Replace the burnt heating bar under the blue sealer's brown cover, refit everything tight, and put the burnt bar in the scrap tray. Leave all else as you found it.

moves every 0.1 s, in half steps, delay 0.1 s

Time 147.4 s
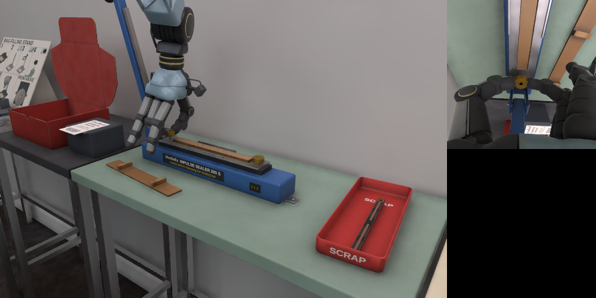C521 R465577484491599506441500419019t500477658i530595676m500519660r470603673e443446386

R500506500e503504500
hold
hold
R500500500500502500500t500503499m500495498r500502499
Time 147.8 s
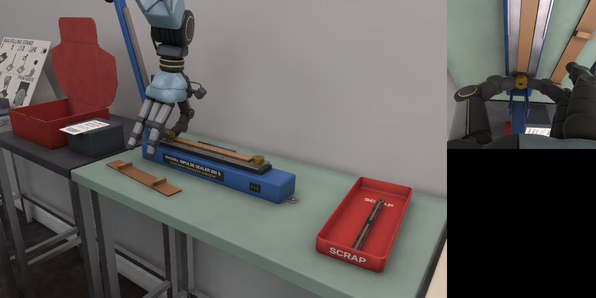C521 R465578484491599506441500419019t500477658i530595676m500519660r470603673e444446386

R500500500500504500500t500501500m500499500r500501500
R498498499501506498500t500499500m500501500
R498498499501506498500t500499500
R498496499500506500500t500499500m500501500r500499501
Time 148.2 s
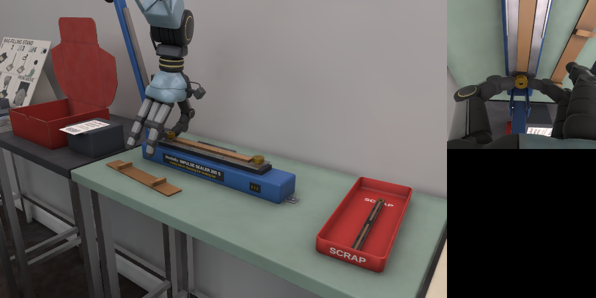C521 R465578484492599507438501421022t500475658i530595676m500520660r470604673e443445386

R500496503t500499500i500502499m500502500r500500501
R502496514t500497499i500504498m500504499r500502499
R502496528500498500500
R487498535t500498500r500505497
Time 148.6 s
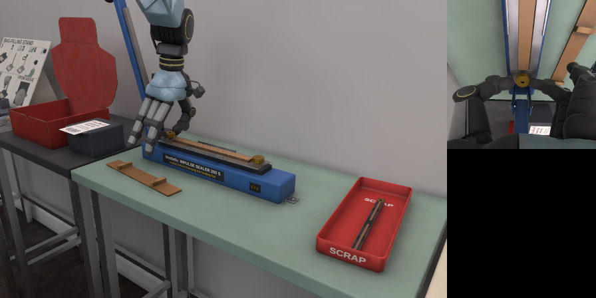C521 R465577485492599507437500422028t500474658i530597674m500525660r470602674e443445387

R472498529m500498499
R468498497m500496499
R473500462t500501500i500510495r500508495
R503500451i500517490m500499500
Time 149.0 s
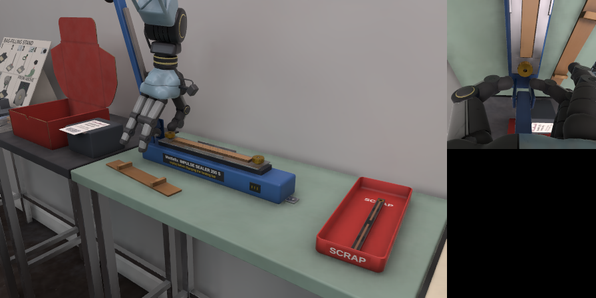C521 R460577488492599506438500422029t500472658i530599674m500525660r470606672e443444390

R531500463i500516490r500513490
R547502467i500512492
R549502469i500508494r500509493
R534502500t500505499i500506496r500508493
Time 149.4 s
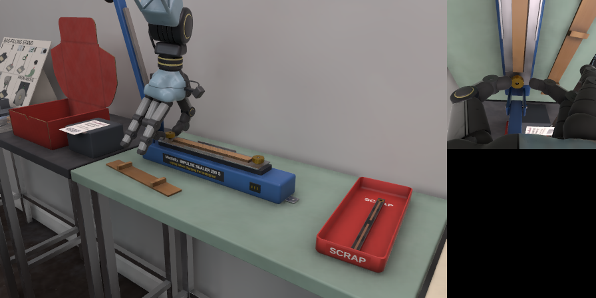C521 R467577479492599507438500422029t500472658i530618662m500524660r470616664e443445383

R517500539t500503499i500504497r500505496
R490502549t500501500i500503497r500505496
R471500538i500502498r500505496
R457500536t500499500r500504496
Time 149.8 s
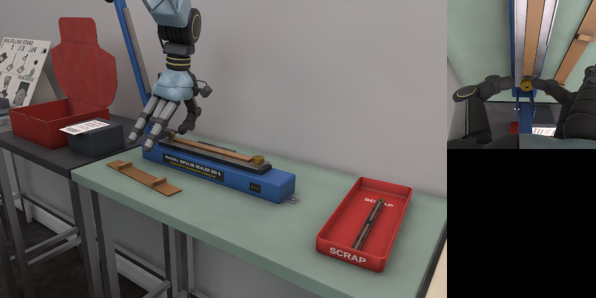C521 R468577485491599506438500422032t500474658i530622659m500530661r470621661e444447387

R461500531m500493499
R466500496m500493498
R474498460i500501500m500498499r500502499
R502498452m500501500
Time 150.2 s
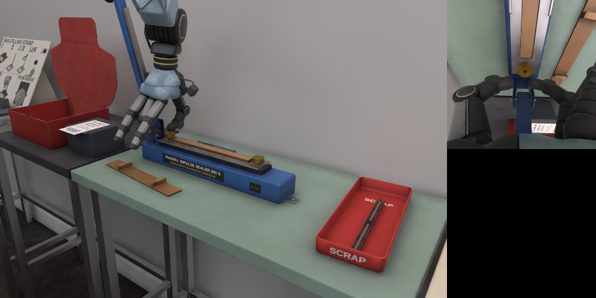C521 R460577487492599506438500422027t500473658i530624658m500523660r470623658e443444390

R530500465
R547504467
R550504467t500504499
R534502500
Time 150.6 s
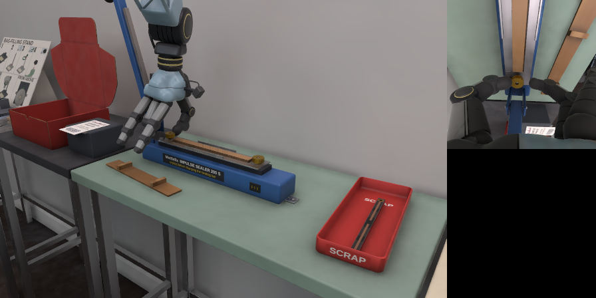C521 R467577479492599507438500422030t500471658i530624657m500524660r470625657e443445383

R517500539
R490500549t500501500
R471500538
R457500536m500495499
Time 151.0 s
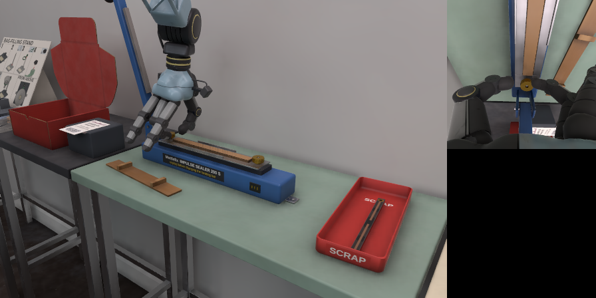C521 R468577485491599506438500422033t500474658i530624657m500530661r470624657e444446387

R461500531m500493498e498494520
R466500496m500493498e493490495
R474500460m500498499e489484470
R502498452e494490464
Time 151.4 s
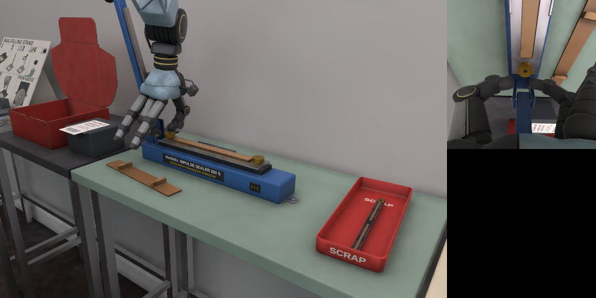C521 R460577488492599506438500422026t500474658i530624657m500523660r470624657e443445390

R531498463m500501500e500504468
R547502467t500501499e505514472
R549504469
R534502500t500504498
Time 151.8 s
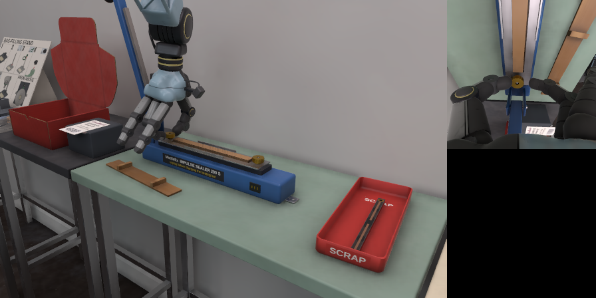C521 R466577480492599507438500421030t500471659i530624657m500524660r470624657e442444384

R516502536
R490500549t500501500
R470500540
R459500537
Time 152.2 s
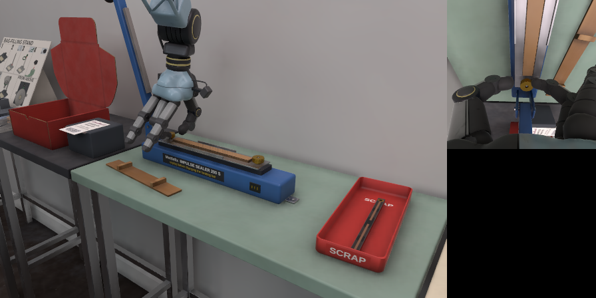C521 R468577485491599506438500422033t500474658i530624657m500530661r470624657e444447386

R461500531m500493498
R466500496m500493498
R473500459m500498500
R502498452
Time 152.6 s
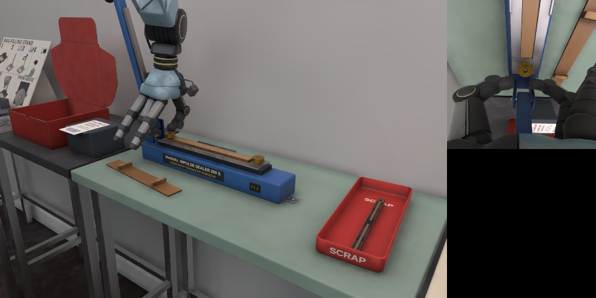C521 R459577486492599507438500422026t500474658i530624657m500523659r470624657e442443388

R531498463m500501501
R547502467
R550504467m500501500
R534502500t500504498
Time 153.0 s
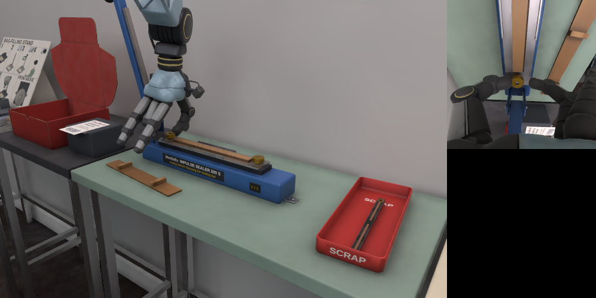C521 R466577480492599507438500421030t500471659i530624657m500524660r470624657e442444384

R518500537
R490500549t500501500
R470500540
R457500536m500495499
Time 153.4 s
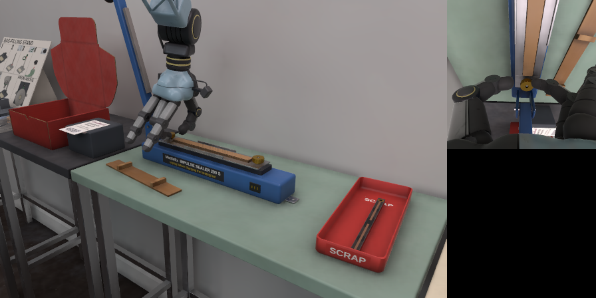C521 R468577485491599506438500422033t500474658i530624657m500530661r470624657e444447387

R461500531m500493498
R466500496m500493498
R474500460m500498500
R502498452
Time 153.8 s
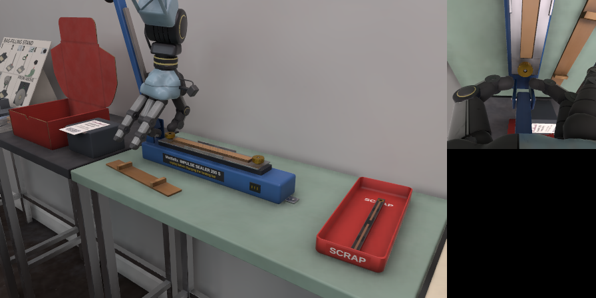C521 R460577486492599507438500422026t500474658i530624657m500523660r470624657e442443389

R531500463m500501500
R547502467t500501499m500501500
R550504467
R534502500t500504498
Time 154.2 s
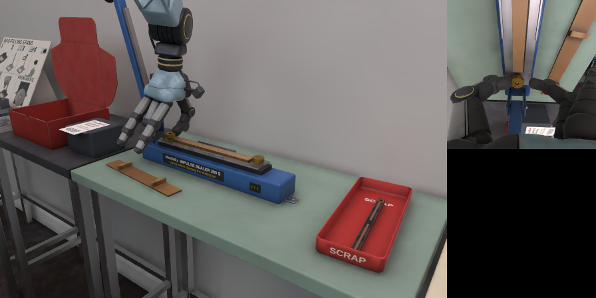C521 R466577480492599507438500421030t500471659i530624657m500524660r470624657e442444384

R516500536
R489502534t500501500
R469502510e497494508
R470500498e497494498
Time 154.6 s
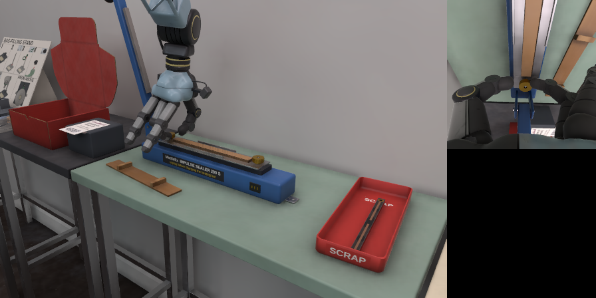C521 R467578484491599507438500422029t500474658i530624657m500526660r470624657e443446386

hold
hold
hold
R501500516
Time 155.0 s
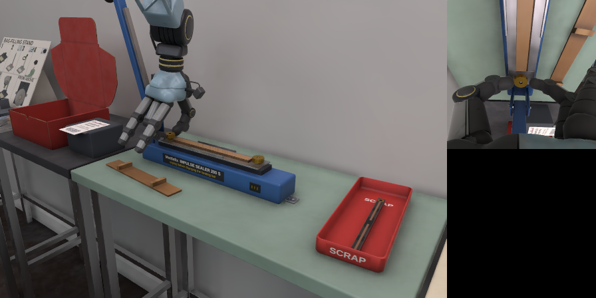C521 R465578484492599507438500422028t500474658i530624657m500525660r470624657e443445386

R501498530
R489500536
R473500528
R467500494m500496499
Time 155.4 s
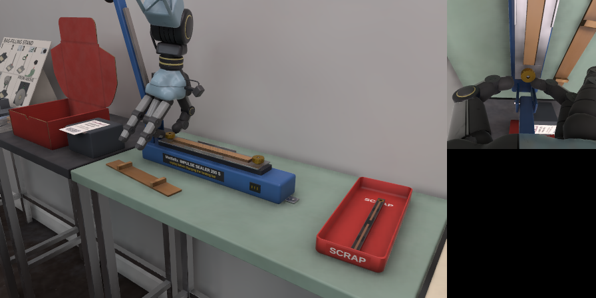C521 R463577490492599507438500422029t500474658i530624657m500526660r470624657e444446391

R473498462
R503498451
R531500463
R547504467m500501500
